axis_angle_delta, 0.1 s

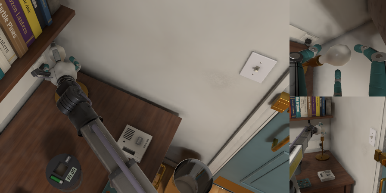R 525 807 319, 63 72 -30, 75 -45 48, 90, tips 0 -53 147, 45 27 146, -46 26 146. Camera 84 285 1161, 46 18 -87, 44 -90 4

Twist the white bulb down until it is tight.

position: -0.8 -1.5 0.2; rotation: 0.07 -0.01 1.00 7.0; gripper: 9.0; thumb: 0.0 0.0 0.0; index: 0.0 0.0 0.0; middle: -0.1 0.0 0.0
